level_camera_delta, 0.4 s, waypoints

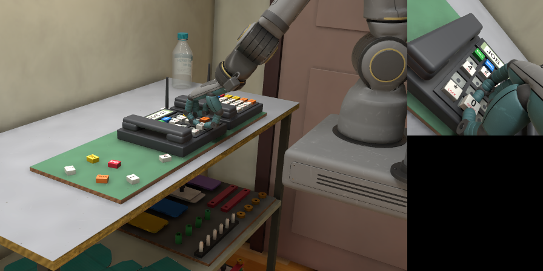R 9 344 942, 0 100 0, -86 0 52, 4, tips 15 26 91, 15 49 92, 5 37 53. Base. Camera 1094, 1 36 93, 100 -4 0

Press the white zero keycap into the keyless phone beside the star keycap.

R501503500500498500496t502520488i504481487m500500501 B500500500
